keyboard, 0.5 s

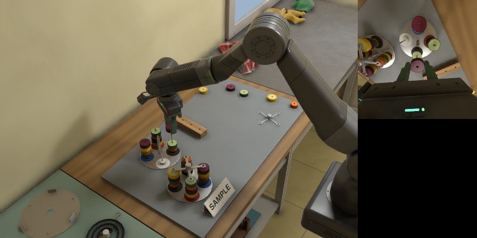R -83 852 1003, 0 100 0, -39 0 92, 38. Base. Camera 983, -4 63 77, 100 6 0

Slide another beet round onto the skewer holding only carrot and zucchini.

> a1 f5 s2 x8
